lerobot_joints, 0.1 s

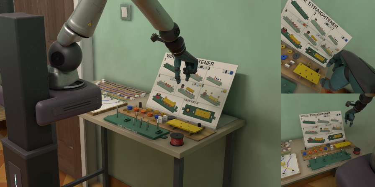R joints 60 32 45 112 -33 12 4, 527 -140 232, -1 1 -100, 100 0 -1, 24, tips 15 19 124, 16 73 125, 6 43 74, -10 40 66, -21 39 60. Torso joints 767. Base. Camera -634 -1068 632, 67 68 -30, 71 -70 0
{"j1.pos": 60.5, "j2.pos": 32.1, "j3.pos": 45.3, "j4.pos": 112.1, "j5.pos": -32.8, "j6.pos": 11.6, "j7.pos": 3.6, "grip.pos": 25, "thumb_x.pos": 15.2, "thumb_y.pos": 19.4, "thumb_z.pos": 124.5, "index_x.pos": 15.5, "index_y.pos": 72.6, "index_z.pos": 125.4, "middle_x.pos": 6.0, "middle_y.pos": 43.3, "middle_z.pos": 74.2, "ring_x.pos": -9.8, "ring_y.pos": 40.1, "ring_z.pos": 66.3, "little_x.pos": -21.5, "little_y.pos": 39.0, "little_z.pos": 59.8, "t1.pos": 767.0, "forward.pos": 0.0, "left.pos": 0.0, "turn_left.pos": 0.0}

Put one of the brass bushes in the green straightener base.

{"j1.pos": 42.8, "j2.pos": 40.4, "j3.pos": 28.0, "j4.pos": 105.6, "j5.pos": -36.3, "j6.pos": 4.0, "j7.pos": 9.2, "grip.pos": 14, "thumb_x.pos": 15.2, "thumb_y.pos": 27.4, "thumb_z.pos": 124.5, "index_x.pos": 15.5, "index_y.pos": 67.0, "index_z.pos": 125.3, "middle_x.pos": 5.9, "middle_y.pos": 43.2, "middle_z.pos": 74.9, "ring_x.pos": -9.8, "ring_y.pos": 40.2, "ring_z.pos": 66.2, "little_x.pos": -21.3, "little_y.pos": 39.0, "little_z.pos": 59.8, "t1.pos": 767.0, "forward.pos": 0.0, "left.pos": 0.0, "turn_left.pos": 0.0}
